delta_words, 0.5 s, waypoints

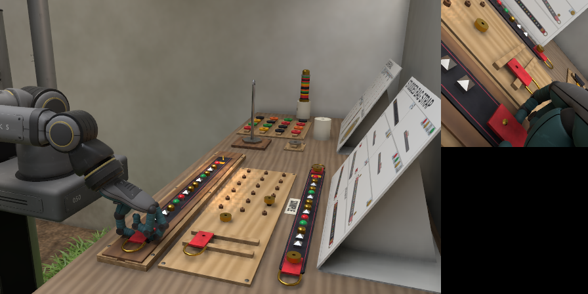R -132 346 602, 0 100 0, 96 0 -28, 15, tips 15 20 91, 15 58 92, 6 38 53. Base. Camera 1140, 0 28 96, 100 -1 0

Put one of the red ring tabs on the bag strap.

R right 0 open 6t499496500i500505500m500500500 B500500500
